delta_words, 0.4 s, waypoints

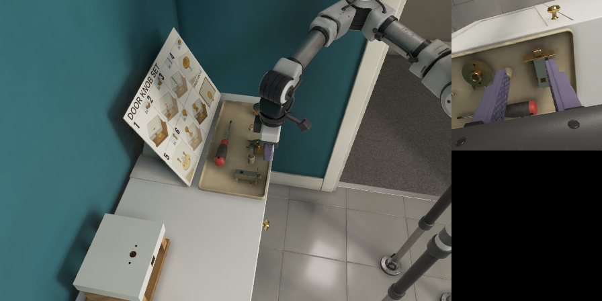R 109 793 672, 0 100 0, -20 0 -98, 42. Base. Camera 926, -1 76 65, 100 1 0

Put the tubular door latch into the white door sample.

R left 16 down 78 near 12 tipaway 0 open 1 B500500500
